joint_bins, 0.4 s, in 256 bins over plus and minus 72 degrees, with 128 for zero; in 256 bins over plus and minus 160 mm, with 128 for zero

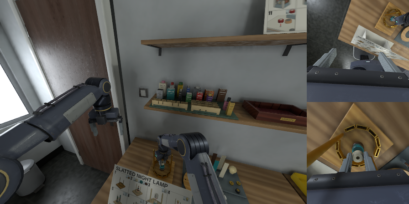R joints -20 61 -16 73 -7 51 -9, 574 -98 861, 0 0 -100, 41 -91 0, 29. L joints -20 19 1 63 -20 104 17, 457 186 1260, 0 0 -100, 0 -100 0, 110. Torso joints 543. Base. Camera 66 -4 1591, 91 -5 -41, -5 -100 0

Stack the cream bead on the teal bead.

128 130 127 128 129 127 127 46 128 128 128 128 128 128 128 255 128 128 128 128
